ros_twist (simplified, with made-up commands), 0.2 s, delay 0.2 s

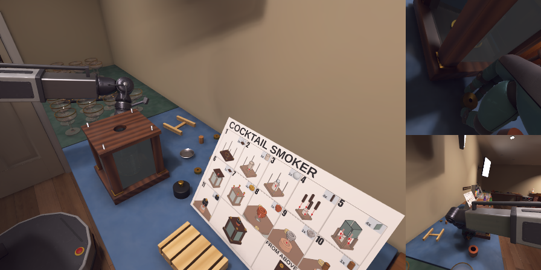R 488 -400 893, 0 -1 -100, -87 -50 1, 19, tips 14 29 121, 24 64 123, 5 62 122, -9 30 74, -17 31 64. Base. Camera 71 -1134 1457, 64 52 -56, 61 -79 -2

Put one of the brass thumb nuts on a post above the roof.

twist: {linear: {x: -0.001, y: 0.000, z: 0.225}, angular: {x: 0.00, y: 0.00, z: 0.00}}
gripper: {position: 0.004}
thumb: {thumb_x: 0.000, thumb_y: 0.000, thumb_z: 0.000}
index: {index_x: 0.000, index_y: 0.000, index_z: 0.000}
middle: {middle_x: 0.000, middle_y: 0.000, middle_z: 0.000}
ring: {ring_x: 0.000, ring_y: -0.002, ring_z: -0.005}
little: {little_x: -0.004, little_y: 0.000, little_z: -0.007}
cmd_vel: {linear: {x: 0.000, y: 0.000}, angular: {z: 0.00}}
